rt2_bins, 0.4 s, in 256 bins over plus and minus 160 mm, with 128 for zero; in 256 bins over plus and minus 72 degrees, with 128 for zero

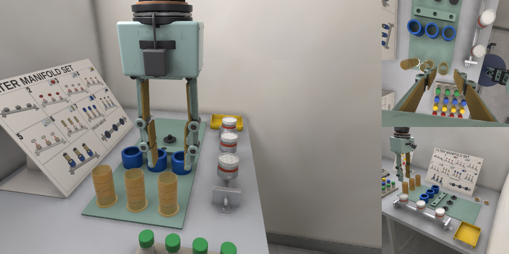R 674 -98 152, -2 -1 -100, -100 -1 2, 60. Camera 582 267 389, 13 -90 -43, -99 -15 2

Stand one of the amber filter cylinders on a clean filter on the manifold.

0 132 131 122 128 128 128 169
